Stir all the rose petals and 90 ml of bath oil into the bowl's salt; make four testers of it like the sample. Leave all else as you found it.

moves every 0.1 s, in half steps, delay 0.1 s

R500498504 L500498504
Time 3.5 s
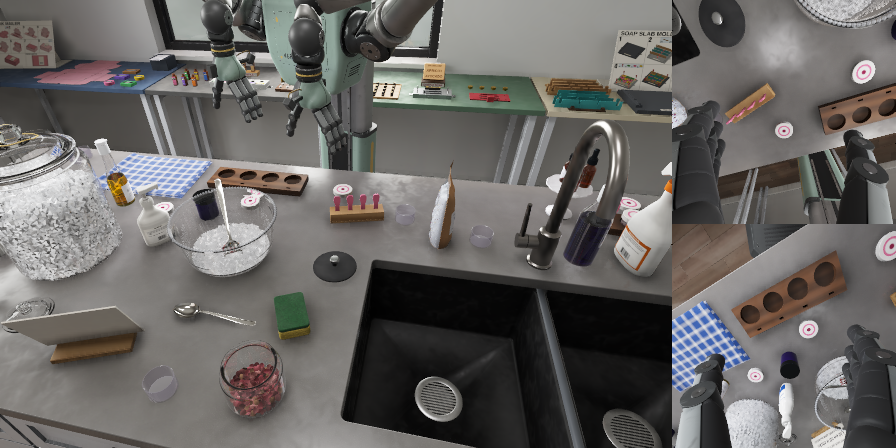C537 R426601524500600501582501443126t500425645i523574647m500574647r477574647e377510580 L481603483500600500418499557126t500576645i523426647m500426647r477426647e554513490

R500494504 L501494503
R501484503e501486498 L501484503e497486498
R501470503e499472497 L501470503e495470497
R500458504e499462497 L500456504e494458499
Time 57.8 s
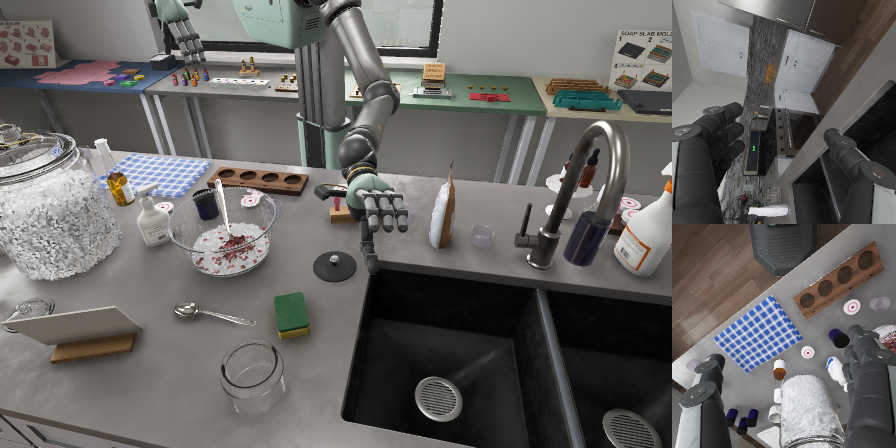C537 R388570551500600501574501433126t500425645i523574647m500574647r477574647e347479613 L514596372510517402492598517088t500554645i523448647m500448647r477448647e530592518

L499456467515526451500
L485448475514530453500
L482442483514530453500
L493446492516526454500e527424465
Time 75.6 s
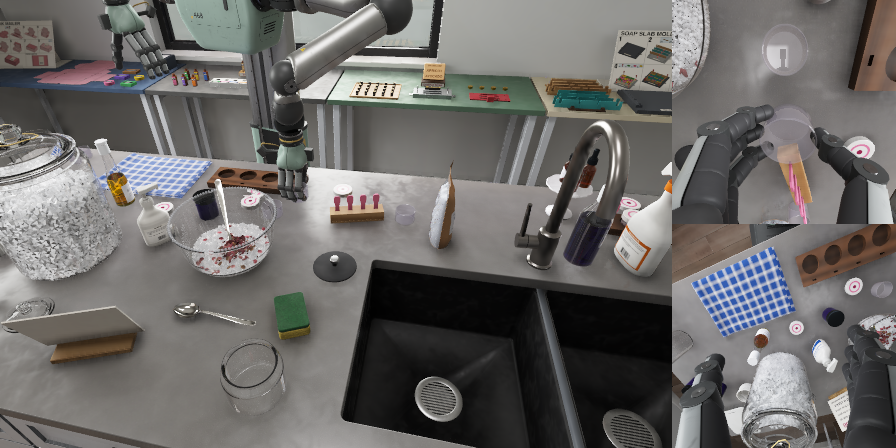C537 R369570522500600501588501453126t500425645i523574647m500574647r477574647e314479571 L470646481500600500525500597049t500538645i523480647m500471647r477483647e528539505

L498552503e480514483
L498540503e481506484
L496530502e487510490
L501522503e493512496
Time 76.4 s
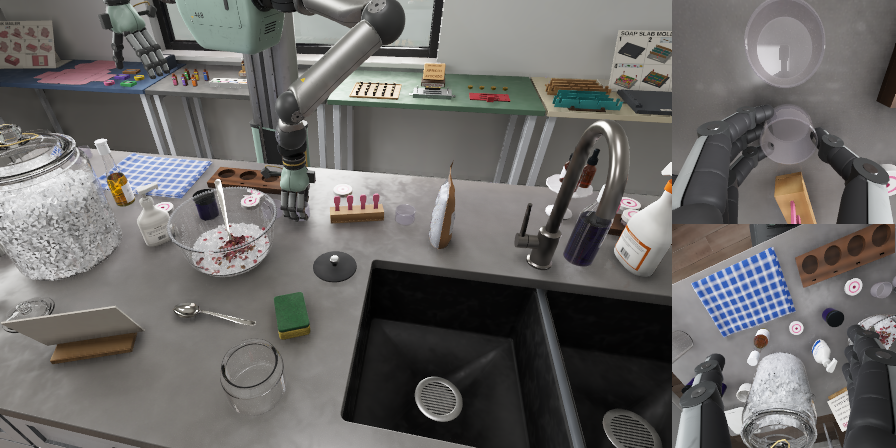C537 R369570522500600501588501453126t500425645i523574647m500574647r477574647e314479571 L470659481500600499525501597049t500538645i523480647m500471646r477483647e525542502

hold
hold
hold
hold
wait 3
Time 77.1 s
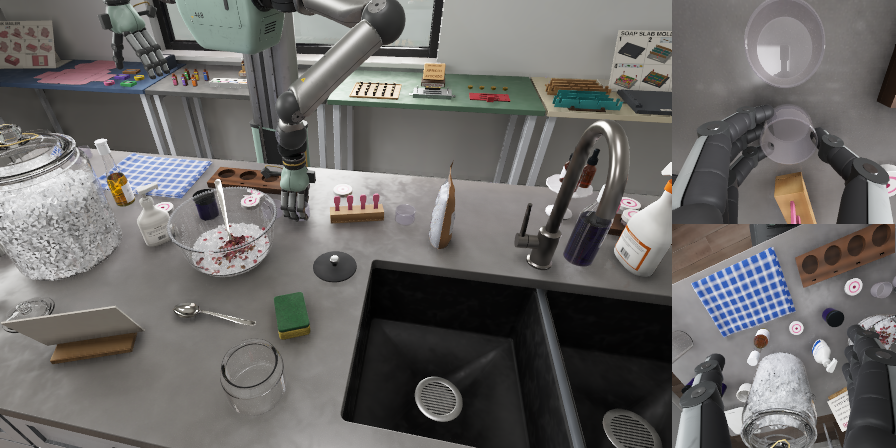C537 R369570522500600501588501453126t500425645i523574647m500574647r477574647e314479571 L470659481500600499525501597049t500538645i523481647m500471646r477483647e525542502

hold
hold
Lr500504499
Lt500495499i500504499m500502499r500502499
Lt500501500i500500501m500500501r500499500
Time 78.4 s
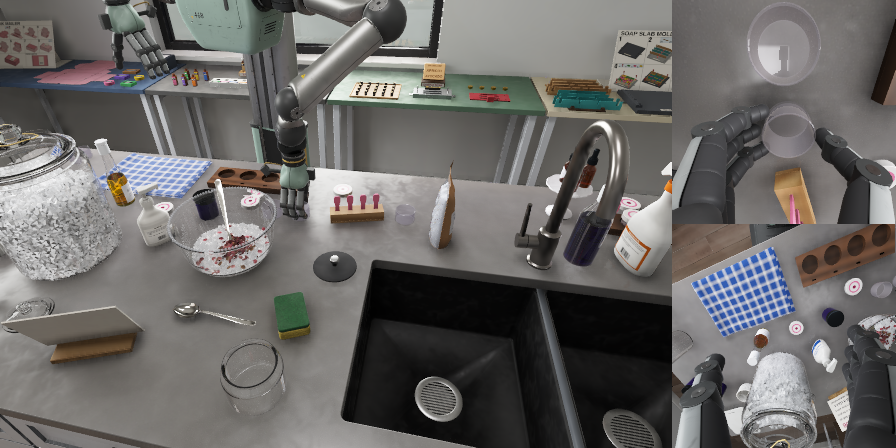C537 R369570522500600501588501453126t500425645i523574647m500574647r477574647e314479571 L469654481500600500525500597063t500545645i523470647m500464646r477472647e527540504

L472442551503496515500t500512500i500483500m500488500r500481500
L458460575503494523500t500512500i500485500m500488500r500484500
L450472589503494530500t500512500i500487500m500488500r500487499
L445476591504492533500t500511500i500490500m500490500r500490499
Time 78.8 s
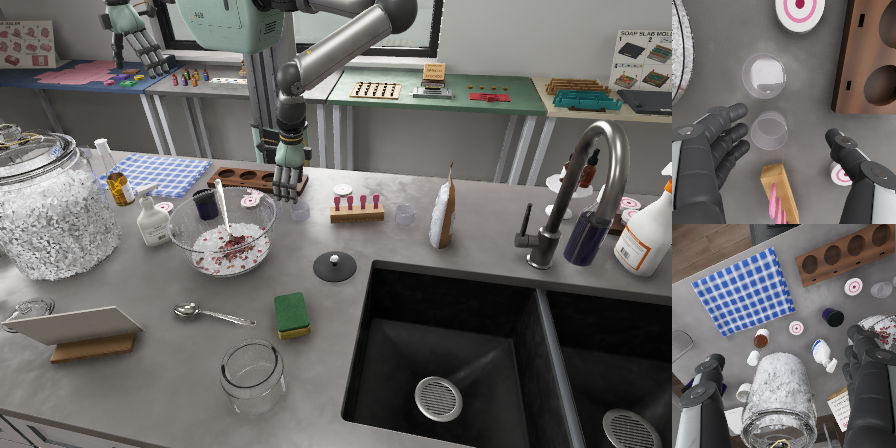C537 R369570522500600501588501453126t500425645i523574647m500574647r477574647e314479571 L462643494486599501522502597091t500558645i523450647m500450647r477450647e535538513

L437480584505492531500t500507500
L426484570505494531500t500502500
L415490554503494530500t500498500
L403496543503492530500t500497500
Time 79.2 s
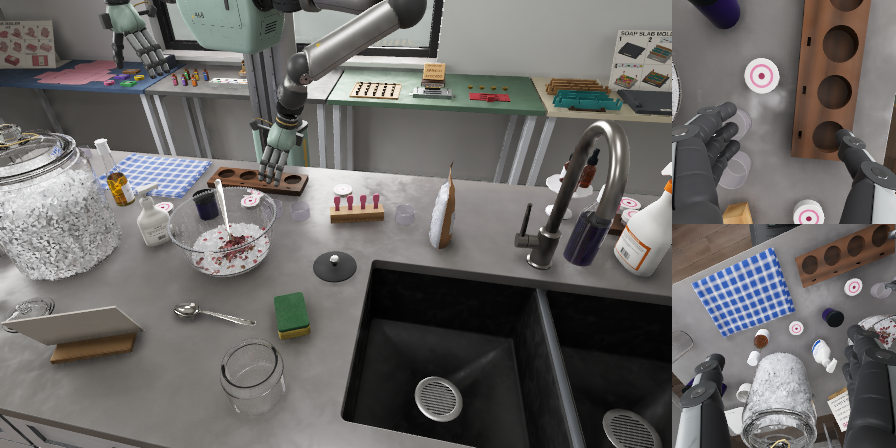C537 R369570522500600501588501453126t500425645i523574647m500574647r477574647e314479571 L447639510464593502516504599106t500566645i523442647m500442647r477443646e538538516

L398498535503494530500t500497500e466520459
L396500532503494530500t500497500
L393500528503494530500
L395502529503492530500t500497500
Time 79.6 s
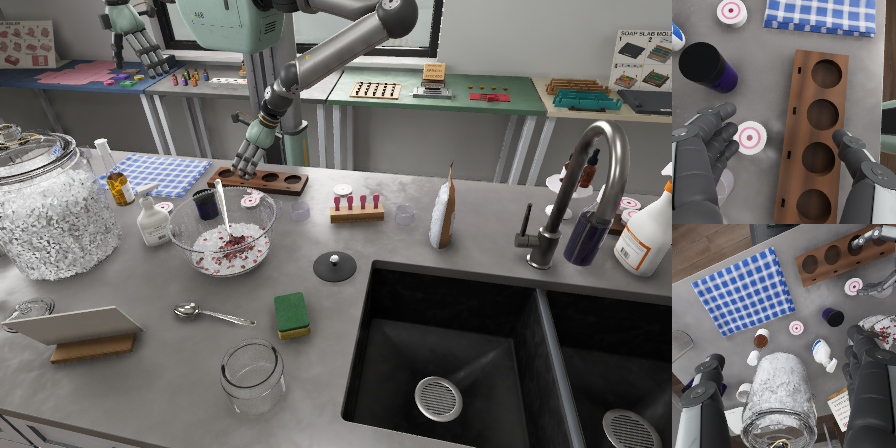C537 R369570522500600501588501453126t500425645i523574647m500574647r477574647e314479571 L424639517444583502511505599102t500562645i523442647m500442647r477442646e529544507

L395500529503492530500
L392500527503494530500
L393502516502494529500e429558463
L396502504502494529500
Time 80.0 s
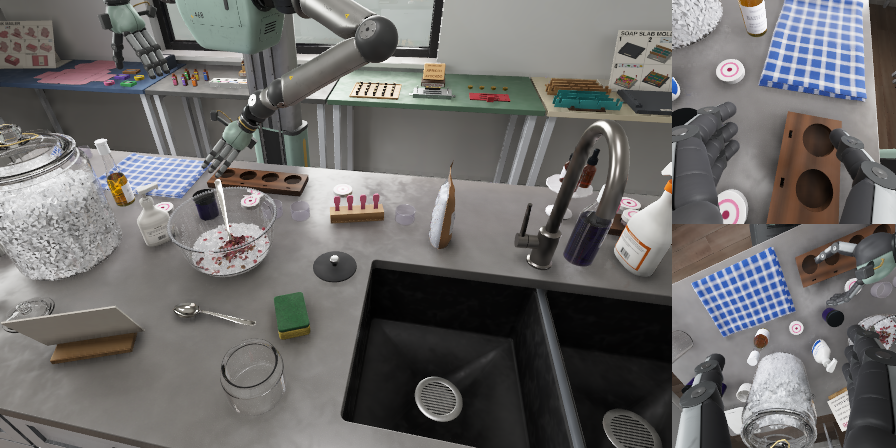C537 R369570522500600501588501453126t500425645i523574647m500574647r477574647e314479571 L400639522428569501505504600100t500560645i523442647m500442647r477442646e515557498

L395502490503494527500
L396502476501494526500
L395502469501494526500e425550486
L396502467502494524500e425544489
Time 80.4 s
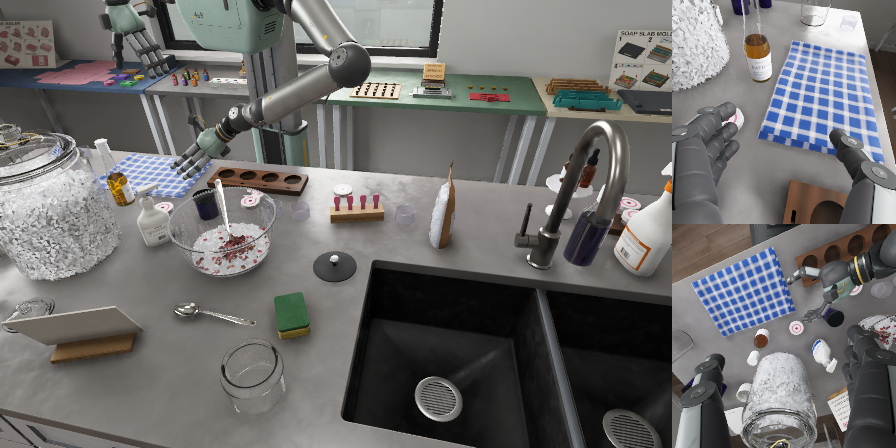C537 R369570522500600501588501453126t500425645i523574647m500574647r477574647e314479571 L380639518417555499500503600100t500560645i523442647m500442647r477442646e504566495

L399502467502494524500e424544495
L409502470503494523500e430542501
L430502477502494517500
L457500486500496512500
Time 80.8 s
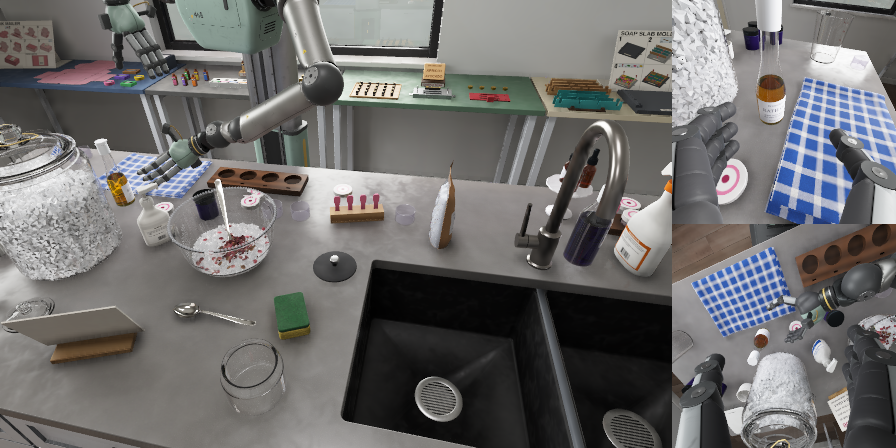C537 R369570522500600501588501453126t500425645i523574647m500574647r477574647e314479571 L357640510408538496496500600100t500560645i523442647m500442647r477442646e486577494

L481498493
hold
hold
hold
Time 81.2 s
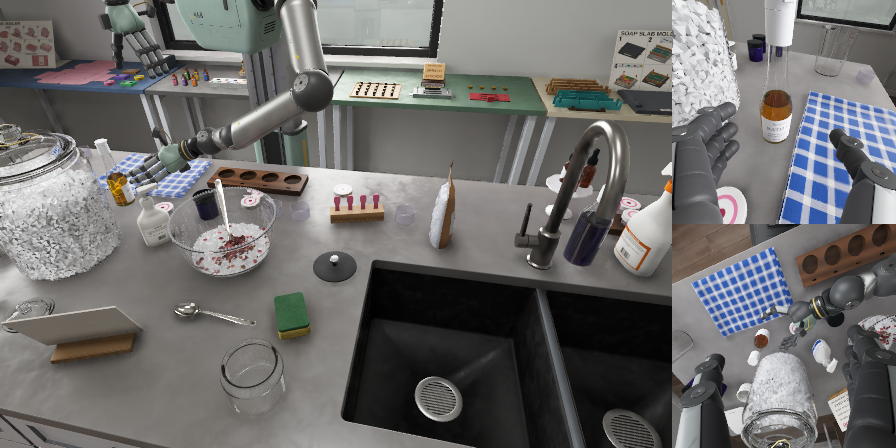C537 R369570522500600501588501453126t500425645i523574647m500574647r477574647e314479571 L352639508406534495495500600100t500560645i523442647m500442647r477442646e484578494

hold
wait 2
L502500501
hold
hold
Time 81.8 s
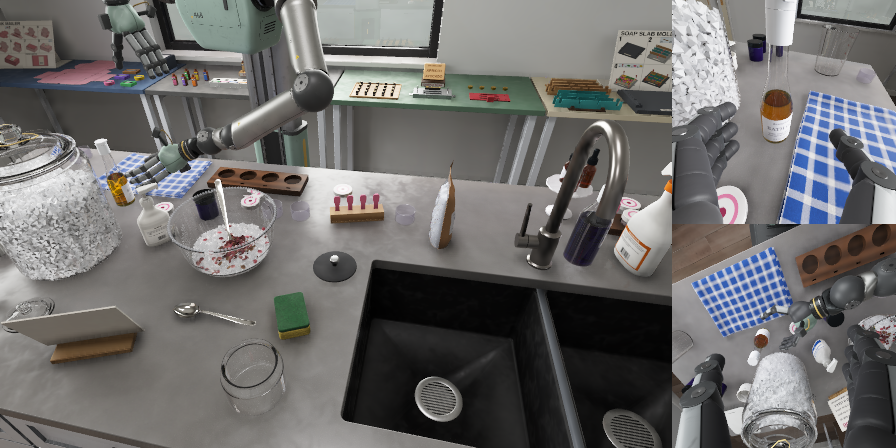C537 R369570522500600501588501453126t500425645i523574647m500574647r477574647e314479571 L353640508406535495495500600100t500560645i523442647m500442647r477442646e484578495

hold
hold
hold
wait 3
L491508499t500498500i500502500m500503500r500503500
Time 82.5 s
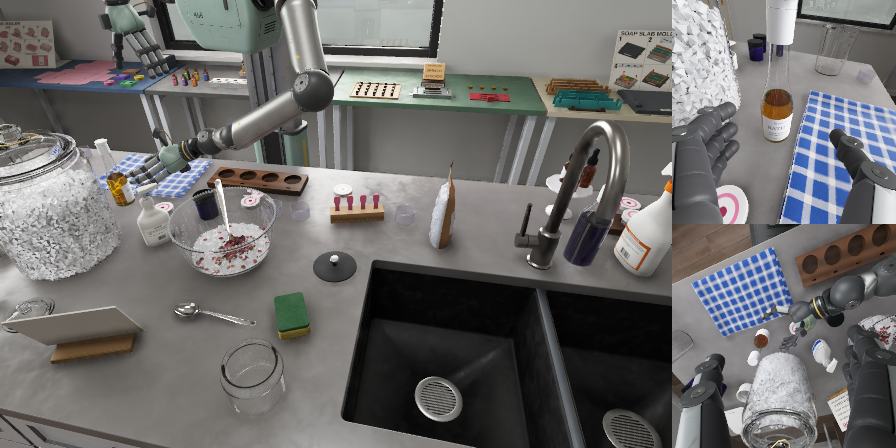C537 R369570522500600501588501453126t500425645i523574647m500574647r477574647e314479571 L353640508406535495495500600100t500560645i523442647m500442647r477442646e484578495

L478520494t500496500i500504500m500505500r500506500
L462534489i500504500m500505500
L453542486t500496500i500504500m500505500r500506500
L449538491i500505500m500505500r500506500e442522508
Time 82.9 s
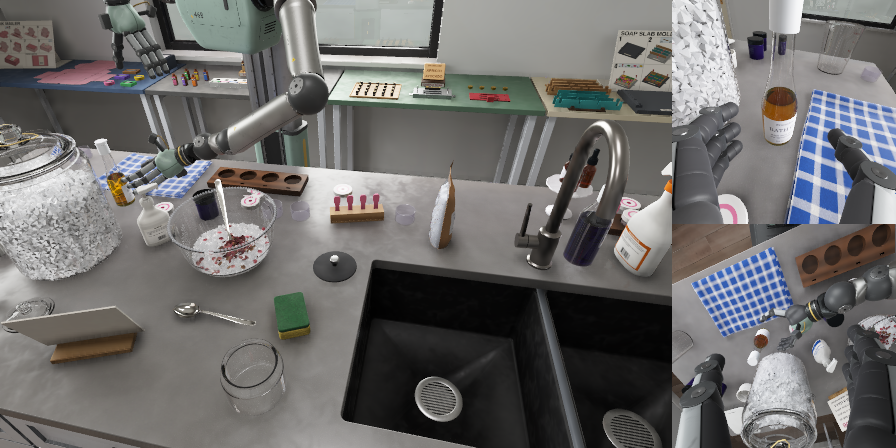C537 R369570522500600501588501453126t500425645i523574647m500574647r477574647e314479571 L347645506406534495495500600093t500557645i523445647m500446646r477447646e476583496

L453528498t500497500m500505500r500506500e445516507
L456520500t500497500i500505500m500505500r500506500
L461518500t500496500i500505500m500505500r500506501
L472512500t500496500i500505500m500505500r500506500
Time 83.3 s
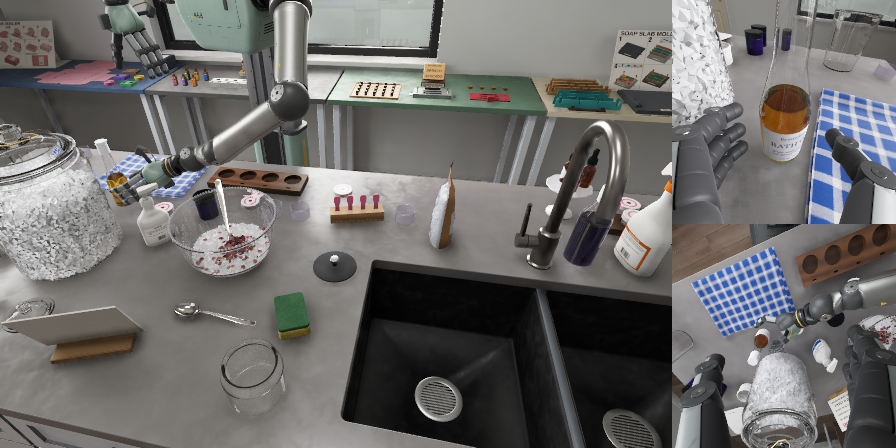C537 R368570522500600501588501453126t500425645i523574647m500574647r477574647e314479571 L336652504406535495495500600084t500554645i523451647m500452646r477454646e465586498

L483506502t500496500i500505500m500505500r500505500
Lt500495500i500505500m500505500r500505500
L499500502t500495500i500505500m500505500r500505500
Lt500495500i500505500m500505500r500505500
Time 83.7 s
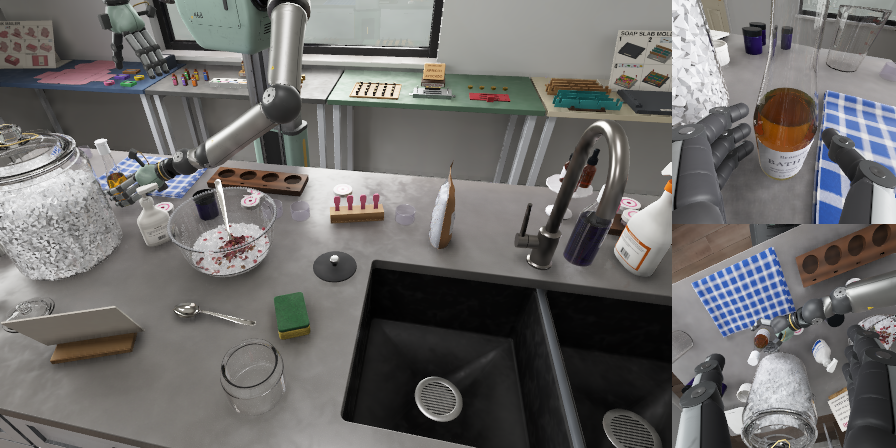C537 R368570522500600501588501453126t500425645i523574647m500574647r477574647e314479571 L333653504406535495495500600074t500550645i523456647m500458646r477460646e463587499

Lt500495500i500505500m500505500r500505500
Lt500496500i500505500m500505500r500505500
Lt500496500i500505500m500505500r500505500
Lt500496500i500505500m500505500r500505500
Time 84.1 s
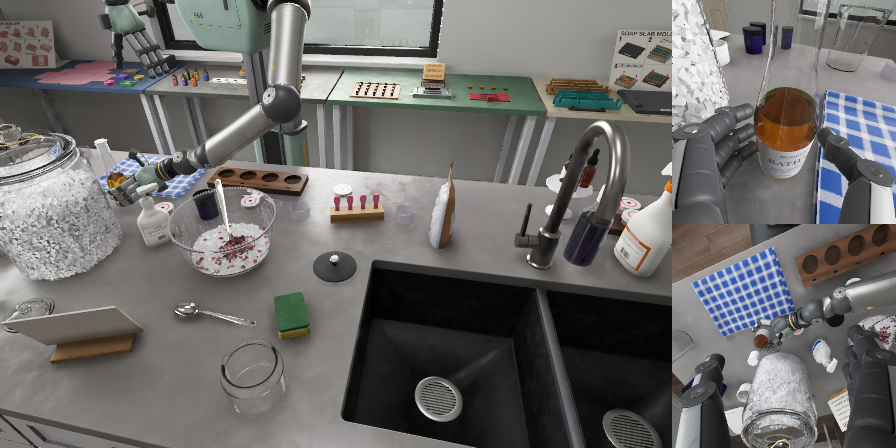C537 R369570522500600501588501453126t500425645i523574647m500574647r477574647e314479571 L333654504406535495495500600064t500545645i523462647m500463646r477465647e463587499

Lt500495500i500505500m500505500r500499500
Lt500495500i500505500m500505500r500499500
Lt500495500i500505500m500505500
Lt500495500i500505500m500505500r500499500
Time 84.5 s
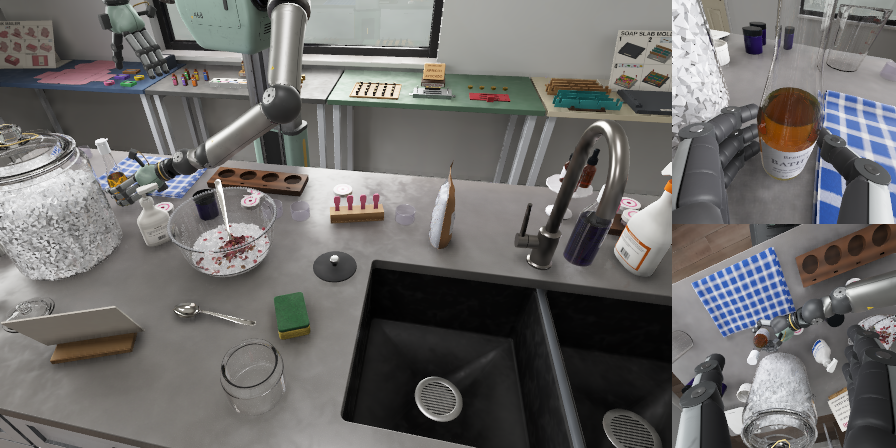C537 R369570522500600501588501453126t500425645i523574647m500574647r477574647e314479571 L333654504406535495495500600054t500540645i523467647m500469647r477466647e463587499

Lt500495500i500505500m500501500
Lt500495500i500505500m500499500
Lt500500499i500505500
Li500505500
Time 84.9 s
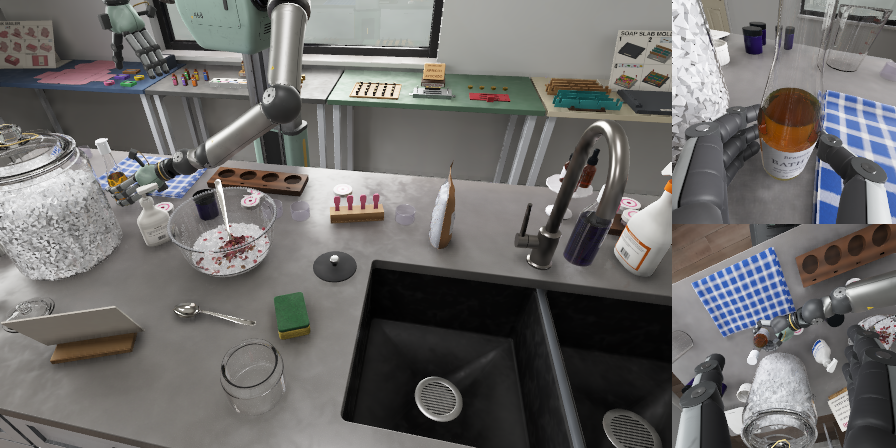C537 R369570522500600501588501453126t500425645i523574647m500574647r477574647e314479571 L333654504406535495495500600049t500536645i523472647m500469647r477466647e463587499

Lt500488497i500506498m500507498r500506499
Lt500475493i500511496m500513497r500512497
Lt500466489i500516495m500517496r500517497
Li500517495m500517496r500515497
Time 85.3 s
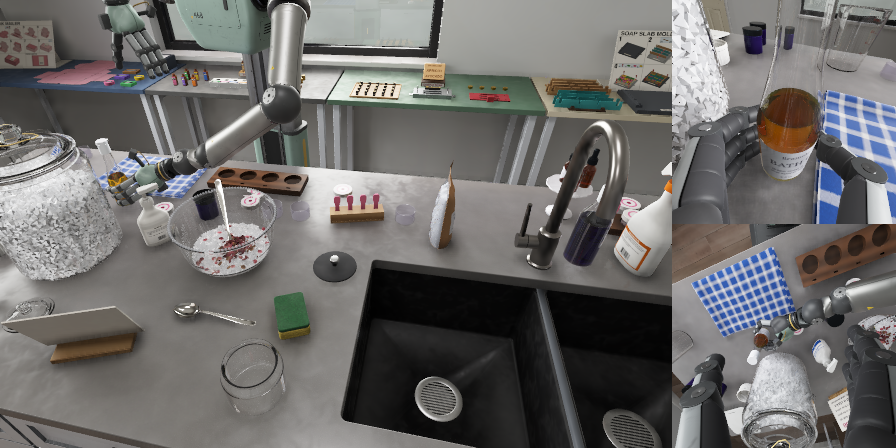C537 R369570522500600501588501453126t500425645i523574647m500574647r477574647e314479571 L333654504406535495495500600045t500534644i523474646m500471646r477469646e463587499

Li500518495m500518496r500516497
hold
hold
hold
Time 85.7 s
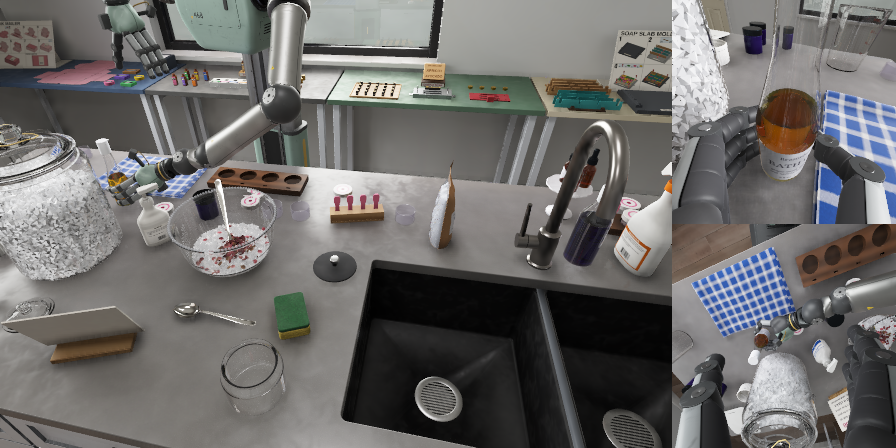C537 R369570522500600501588501453126t500425645i523574647m500574647r477574647e314479571 L333654504406535495495500600043t500532644i523474646m500471646r477469646e463587499

hold
hold
hold
hold
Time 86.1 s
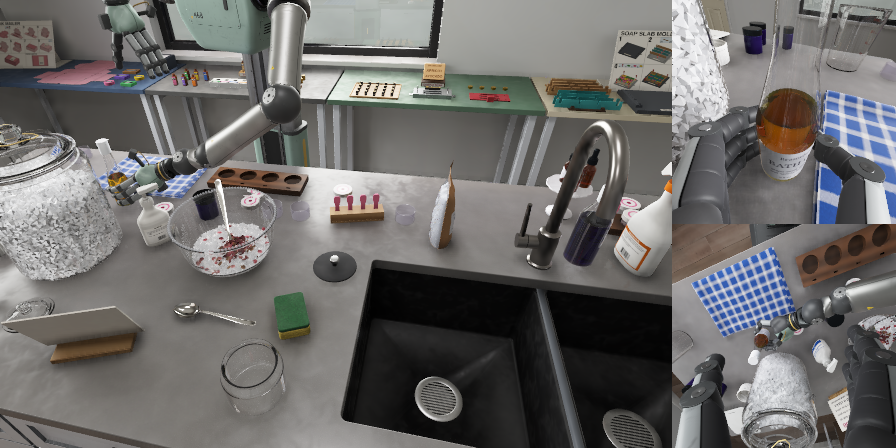C537 R369570522500600501588501453126t500425645i523574647m500574647r477574647e314479571 L333654504406535495495500600043t500532644i523474646m500471646r477469646e463587499

hold
R501488503 L501492503
R501474503e510478515 L501484503
R502456504e519460527 L502468501
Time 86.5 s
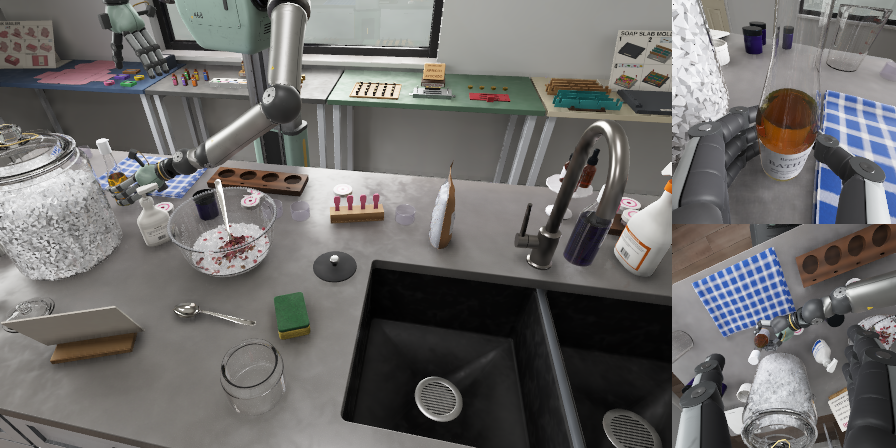C537 R368568522500600501588501453126t500425645i523574647m500574647r477574647e315477573 L333653504406535495495500600043t500532644i523475646m500471646r477469646e463587499

R504444505e519462527 L502456501
R502452504 L505440499
R501468503 L509426496e521462473
R501484503 L520416486e531450467
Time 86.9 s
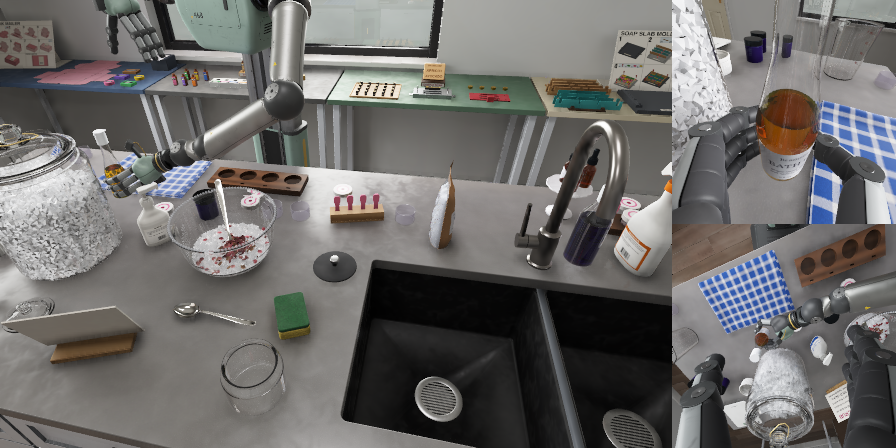C537 R369559522500600501588501453126t500425645i523574647m500574647r477574647e318471578 L334642504406535495495500600043t500532644i523475646m500471646r477469646e467581494

L528406479500498500500e541446469
L535404476e547444472
L535400476499498502500e547442474
L536400477e546442481
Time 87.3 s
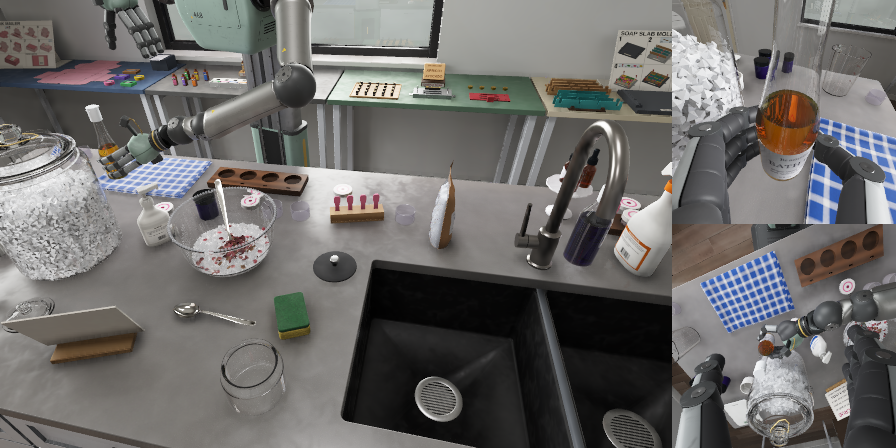C537 R369558522500600501588501453126t500425645i523574647m500574647r477574647e318471578 L340622499406535494493500600043t500532644i523475646m500471646r477469646e478569488

L537402476500498500500e549440484
L544418468500496500500e552444491
L553434461500496500500
L562458453500496500500t500470490m500518495r500517496
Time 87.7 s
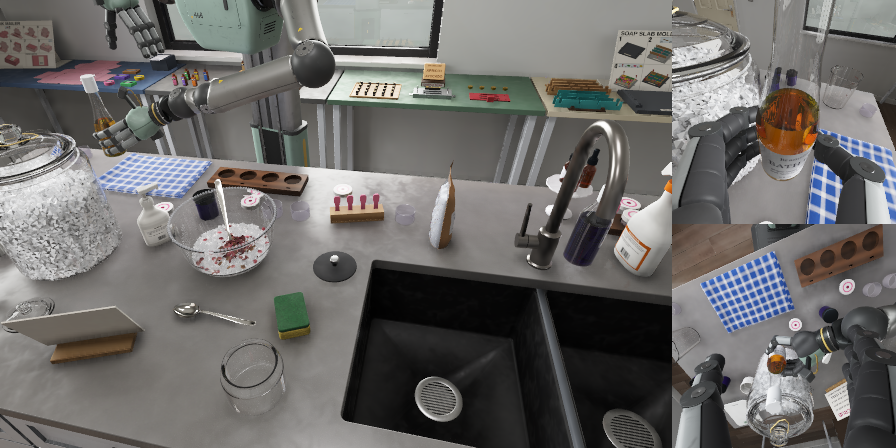C537 R369557522500600501588501453126t500425645i523574647m500574647r477574647e318471578 L349603492406534491490500600043t500532644i523475646m500471646r477469646e491556486

L572478447
R501498503 L581490441500496500500e575470523
L585496438500496500500e570472527
L585498438500496500500e568474530
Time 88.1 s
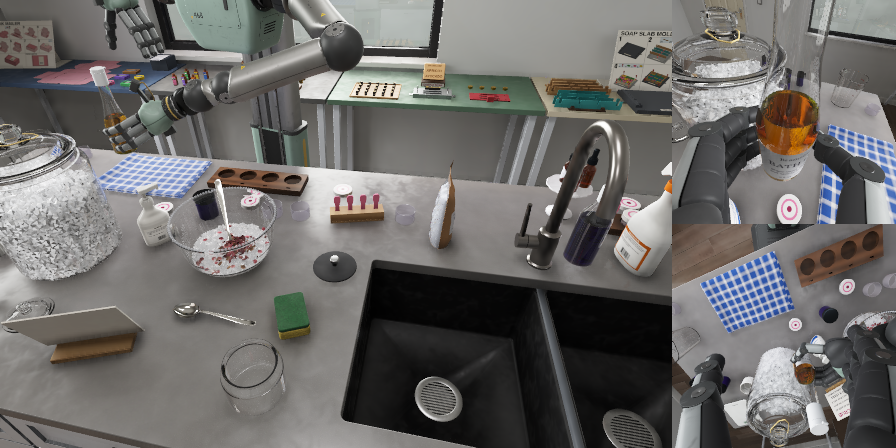C537 R369557522500600501588501453126t500425645i523574647m500574647r477574647e318470578 L366598480407534488488500599043t500532644i523475646m500471646r477470646e507550491

L585500438500494500500e562476532
L582500439500494500500e554478531
L582502439500496500500
L582512439498496499500
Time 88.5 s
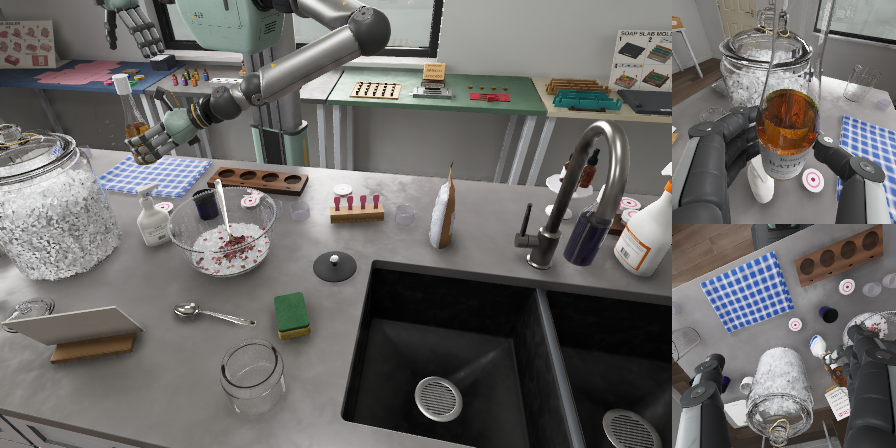C537 R369557522500600501588501453126t500425645i523574647m500574647r477574647e318470578 L385598466407534485484500599043t500532644i523475646m500471646r477470646e520545499

L580524442500494500500
L573532446500494500500
L565536452500496500500
L547530467500496500500
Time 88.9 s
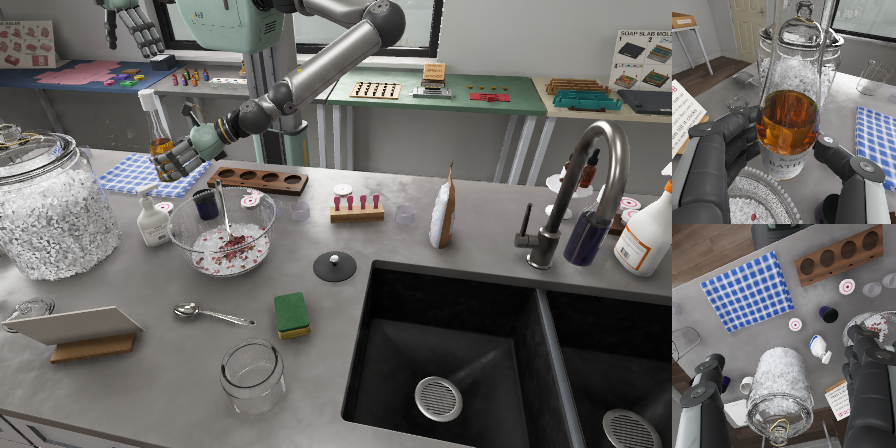C537 R369557522500600501588501453126t500425645i523574647m500574647r477574647e318470578 L402605453408534482480500598043t500532644i523475646m500471646r477470646e526545504

L530518480
L511506493
L502500501
hold
